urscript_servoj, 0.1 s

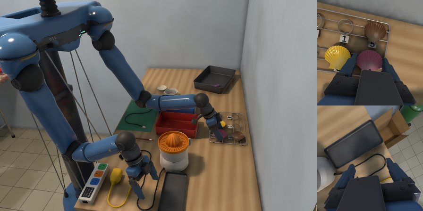R joints -8 11 112 -3 -103 7, 545 -161 881, 34 0 -94, 0 -100 0, 94. L joints 10 25 80 -5 -77 10, 670 339 830, 44 16 -89, 34 -94 0, 74. Torso joints 636. Base. Camera 969 -679 1700, -46 70 -55, 86 51 -7
servoj([-0.1422, 0.1916, 1.9466, -0.0520, -1.7923, 0.1214]) # right
rq_move(0) # right
servoj([0.1773, 0.4277, 1.3918, -0.0818, -1.3431, 0.1702]) # left
rq_move(56) # left
set_torso([0.636])
set_base([0.000, 0.000, 0.0000])

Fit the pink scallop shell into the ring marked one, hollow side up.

servoj([0.1776, 0.4299, 1.4005, -0.0805, -1.3544, 0.1688]) # left
rq_move(64) # left
set_base([0.000, 0.000, -0.0004])
